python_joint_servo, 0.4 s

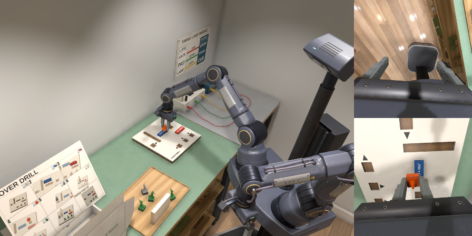R joints 73 40 20 76 -30 52 -76, 298 -657 84, -1 0 -100, 54 -84 0, 27. L joints -15 13 0 102 -20 71 23, 408 178 321, 0 0 -100, 0 -100 0, 110. Torso joints 580. Base. Camera 941 639 1236, -39 -70 -60, -90 42 10
right.servo_j([1.281, 0.701, 0.353, 1.322, -0.528, 0.901, -1.324])
right.gripper.move(0.027)
left.servo_j([-0.265, 0.233, -0.001, 1.788, -0.357, 1.237, 0.401])
left.gripper.move(0.110)
torso.move(0.580)
base.move(0.000, 0.000, 0.000)

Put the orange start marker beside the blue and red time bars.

right.servo_j([1.422, 0.763, 0.363, 1.189, -0.472, 0.937, -1.486])
right.gripper.move(0.000)
left.servo_j([-0.265, 0.234, -0.002, 1.787, -0.357, 1.237, 0.401])
